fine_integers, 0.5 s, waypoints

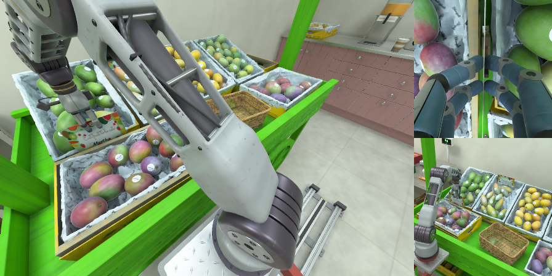R 899 202 199, -1 -1 -100, 100 0 -1, 0, tips 18 -5 147, 18 9 147, -18 7 147, -18 -6 147. Base. Camera 279 138 572, 54 -45 -71, -64 -77 0
89916,20228,19916,-22165,-22229,178,0,1843,-471,14699,1842,856,14689,-1842,732,14670,-1842,-649,14661,0,0,0

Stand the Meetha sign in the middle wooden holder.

89989,20233,24902,-22167,-22229,175,29,1846,1744,13329,1842,-2249,12803,-1842,-2257,12789,-1842,2258,12778,0,22,0
